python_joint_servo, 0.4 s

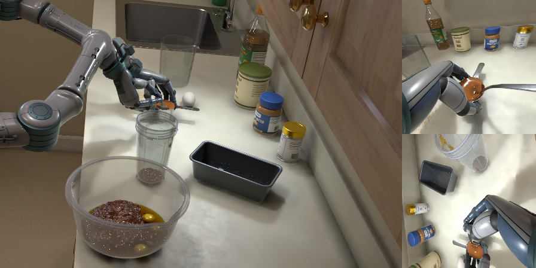R joints 86 -11 105 62 1 110 -10, 651 174 128, 89 35 -30, -4 -59 -81, 0, tips 14 41 122, 20 53 120, 4 50 123, -12 55 117, -27 63 107. L joints 119 58 47 90 -102 -35 100, 694 300 35, 32 -41 -85, -85 -53 -7, 59, tips 16 -10 123, 22 -84 123, 4 -83 123, -13 -76 120, -28 -76 107. Torso joints 766. Camera 393 -1357 916, 22 84 -49, 98 -17 14
right.servo_j([1.507, -0.197, 1.826, 1.082, 0.024, 1.926, -0.173])
right.gripper.move(0.000)
right.move_thumb(0.014, 0.041, 0.122)
right.move_index(0.020, 0.053, 0.120)
right.move_middle(0.004, 0.050, 0.123)
right.move_ring(-0.012, 0.055, 0.117)
right.move_little(-0.027, 0.063, 0.107)
left.servo_j([2.080, 1.009, 0.820, 1.573, -1.780, -0.619, 1.740])
left.gripper.move(0.059)
left.move_thumb(0.016, -0.010, 0.123)
left.move_index(0.022, -0.084, 0.123)
left.move_middle(0.004, -0.083, 0.123)
left.move_ring(-0.013, -0.076, 0.120)
left.move_little(-0.028, -0.076, 0.107)
torso.move(0.766)

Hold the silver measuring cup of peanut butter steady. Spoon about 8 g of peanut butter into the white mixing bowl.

right.servo_j([1.391, -0.098, 1.872, 1.250, -0.035, 1.835, -0.035])
right.gripper.move(0.001)
right.move_thumb(0.016, 0.076, 0.100)
right.move_index(0.020, 0.033, 0.111)
right.move_middle(0.007, 0.029, 0.108)
right.move_ring(-0.012, 0.054, 0.117)
left.servo_j([2.085, 1.009, 0.821, 1.575, -1.776, -0.624, 1.739])
left.gripper.move(0.044)
left.move_thumb(0.016, -0.022, 0.121)
left.move_index(0.021, -0.069, 0.123)
left.move_middle(0.004, -0.079, 0.123)
left.move_ring(-0.013, -0.073, 0.119)
left.move_little(-0.028, -0.076, 0.108)
torso.move(0.763)
